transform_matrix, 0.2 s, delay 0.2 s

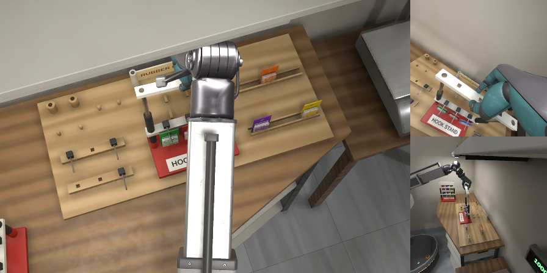R 718 -241 348, -10 13 -99, 99 -10 -11, 2, tips 16 31 122, 15 64 122, 7 33 70, -8 28 65, -17 31 56. Camera 230 -79 1324, 33 -15 -93, -39 -92 1
matrix: 0.111 0.989 -0.098 0.718 0.987 -0.098 0.126 -0.241 0.115 -0.111 -0.987 0.348; gripper: 0.002; thumb: 0.016 0.031 0.122; index: 0.015 0.064 0.122; middle: 0.007 0.033 0.070; ring: -0.008 0.028 0.065; little: -0.017 0.031 0.056

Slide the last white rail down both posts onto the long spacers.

matrix: 0.110 0.989 -0.096 0.719 0.987 -0.097 0.125 -0.241 0.115 -0.108 -0.987 0.339; gripper: 0.000; thumb: 0.017 0.040 0.120; index: 0.017 0.056 0.121; middle: 0.007 0.032 0.070; ring: -0.008 0.029 0.064; little: -0.016 0.031 0.058
